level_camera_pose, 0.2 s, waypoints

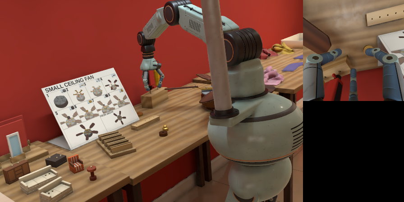R -51 471 1844, 0 100 -4, -100 -1 -8, 68, tips 0 -42 146, 36 21 147, -36 21 146. Base. Camera 617, -3 29 96, 99 11 0
R487618711500600496400499492068t500500500i500500500m500500500 B500500500

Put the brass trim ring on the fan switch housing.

R470634706499600497419498442068i500500499 B499500500
